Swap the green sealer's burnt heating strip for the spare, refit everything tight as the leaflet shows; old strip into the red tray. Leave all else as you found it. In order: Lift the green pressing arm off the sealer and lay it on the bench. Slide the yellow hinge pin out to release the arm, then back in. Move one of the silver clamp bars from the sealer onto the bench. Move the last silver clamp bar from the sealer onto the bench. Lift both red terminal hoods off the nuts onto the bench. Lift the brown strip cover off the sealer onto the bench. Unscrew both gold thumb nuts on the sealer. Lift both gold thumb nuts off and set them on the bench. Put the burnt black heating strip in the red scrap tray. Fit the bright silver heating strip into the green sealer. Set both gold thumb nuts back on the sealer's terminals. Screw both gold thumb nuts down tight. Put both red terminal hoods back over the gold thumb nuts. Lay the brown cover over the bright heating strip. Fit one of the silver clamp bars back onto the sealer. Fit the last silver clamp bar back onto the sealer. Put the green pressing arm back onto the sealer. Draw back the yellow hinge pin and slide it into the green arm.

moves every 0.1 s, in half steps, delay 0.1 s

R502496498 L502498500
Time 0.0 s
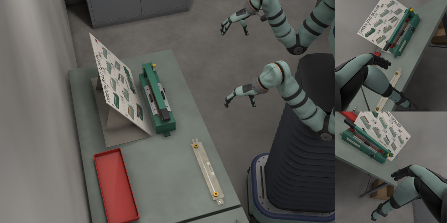C550 R565746564500600500400500508080t513490603i518589604m503590605e632760560 L563762478500600500600500492081t513510603i518411604m503411605e638763451

Le485500472
R502498500 Le461498428
Le444490402
Le435476395
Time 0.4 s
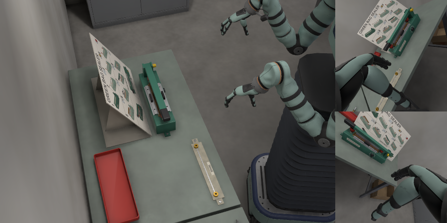C550 R565746565500600500400500508080t513490603i518589604m503590605e632760560 L563762479500600499600500492081t513510603i518411604m503411605e634763443

Le431462396
L502496498e424446399
Le420432405
Le418416415
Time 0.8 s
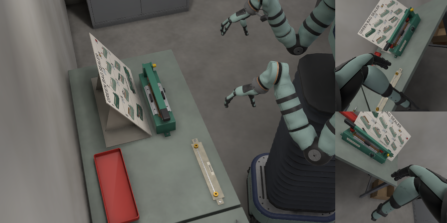C550 R565746564500600500400500508080t513490603i518589604m503590605e632760560 L563762478500600499600500492081t513510603i518411604m503411605e614751416

Le419402427
Le421392441
Re502500518 Le439408460
R502496500e504498559
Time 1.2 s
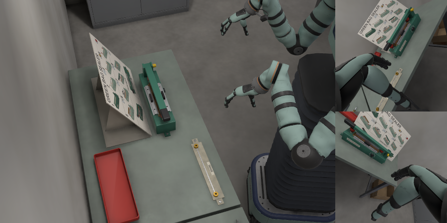C550 R565746564500600500400500508080t513490603i518589604m503590605e633760561 L563762478499600499600501492081t513510603i518411604m503411605e601735405

Re506490594
Re505482605
Re504472609
Re502458611
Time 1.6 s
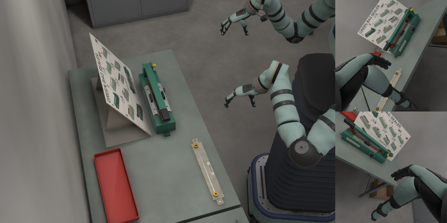C550 R565746564500600501400500508080t513490603i518589604m503590605e634756584 L563762478500600500600500492081t513510603i518411604m503411605e597729403

Re500446607
Re497438600 L502498498
Re494430594
Re493424582 L502496498
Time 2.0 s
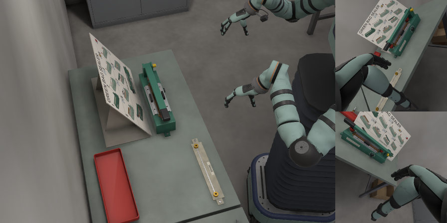C550 R565747564500600501400500508080t513490603i518589604m503590605e633742606 L563762478500600500600500492081t513510603i518411604m503411605e598729403

R502482500e489438555 L502480500
R502466498e483460526 L502460500e482478502
R502454498 L502436498
R502446498 L502416498e464444501
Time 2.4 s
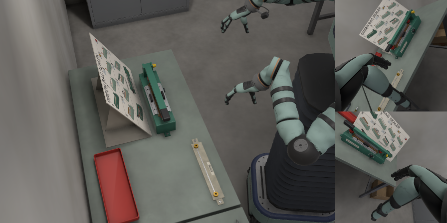C550 R565741564500600500400500508080t513490603i518589604m503590605e629731614 L563754478500600500600500492081t513510603i518411604m503411605e594725403

R502452498 L502412498e460428501
R502464500 L502414500
R502478500 L502428500
L502450500
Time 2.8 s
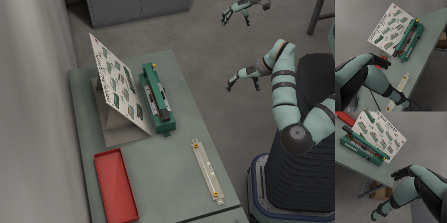C550 R565733564500600500400500508080t513490603i518589604m503590605e626725616 L563736478500600500600500492081t513510603i518411604m503411605e586710404

R502496498 L502472498
L502488498
hold
hold
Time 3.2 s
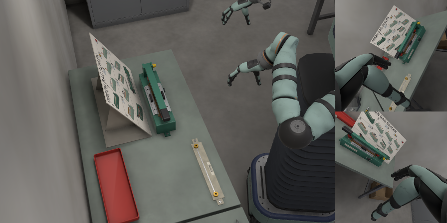C550 R565733564500600500400500508080t513490603i518589604m503590605e625725616 L563733478500600500600500492081t513510603i518411604m503410605e585706404

hold
hold
R504494499 L504496499
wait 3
R502500498 L502498500
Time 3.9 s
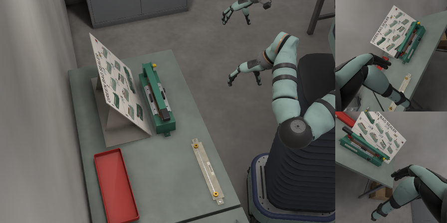C550 R565733564500600500400500508080t513490603i518589604m503590605e625725616 L563733478500600500600500492081t513510603i518411604m503410605e585706404

R502508498e500482518 L502508500e495486495
R502520498e500468532 L502520500e489478491
R500532500e498476532 L502532498e489488491
R500542500e499490526 L500542498e489502493
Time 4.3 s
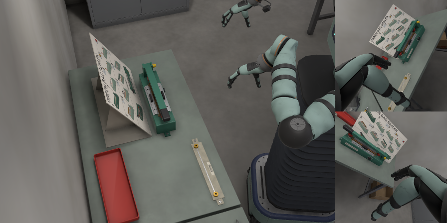C550 R565737564500600500400500508080t513490603i518589604m503590605e625721620 L563737478500600500600500492081t513510603i518411604m503410605e584704403

R502548500e499502522 L500548498500500498500e488514496
R502544500e496508516 L502544498e488518498
R502540498e494514513 L502542500e488520500
R502538498e493516509 L502540498e488522500
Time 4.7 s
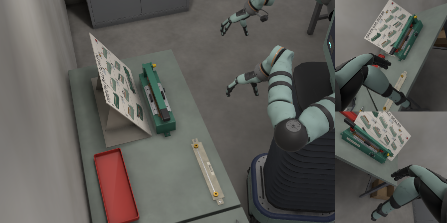C550 R565748564500600500400500508080t513490603i518589604m503590605e625721625 L563748478501600500600499492081t513510603i518411604m503410605e582706402

R502536500e493518509 L502538498e488524500
R502538500e493520509 L502540500e488526500
R502540498e491520507 L502538498e488526502
R502538498e491520507 L502538498e486524502
